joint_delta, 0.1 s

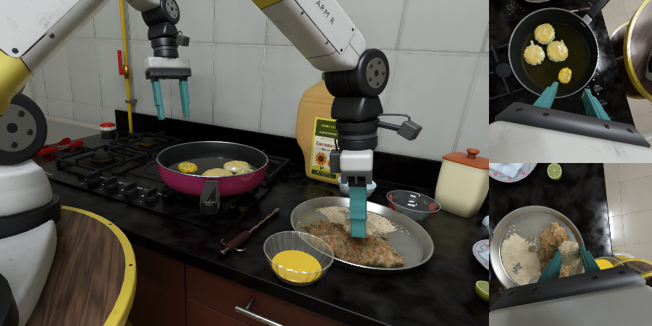R joints -31 42 -25 89 0 47 53, 678 -54 947, 14 -11 -98, -66 -75 0, 42. L joints 45 6 4 110 7 65 -120, 407 397 1064, 7 -25 -97, -97 -25 0, 58. Camera 306 -454 1229, 32 89 -33, 94 -33 5

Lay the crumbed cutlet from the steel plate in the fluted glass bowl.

R451440482615483458529499 L500500500500500499500501
